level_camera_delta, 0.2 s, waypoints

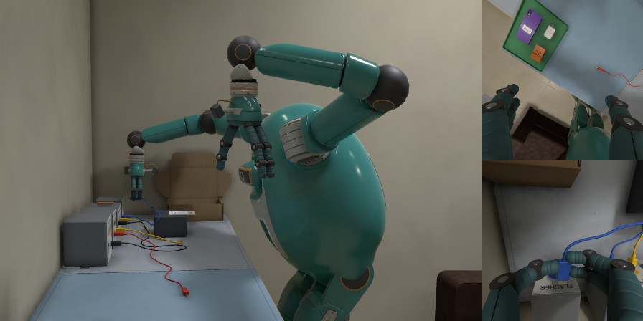R -400 380 2108, 2 100 -10, 21 -10 -97, 8, tips 0 -12 128, 12 12 129, -12 15 131. L 5 132 1144, 0 100 0, -63 0 77, 126, tips 0 75 145, 12 -74 147, -12 -74 147. Base. Camera 1224, 0 10 99, 100 -1 0

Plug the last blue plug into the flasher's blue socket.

R502458491500500500492t500520484i500482489m500479487 L500500500 B500500500
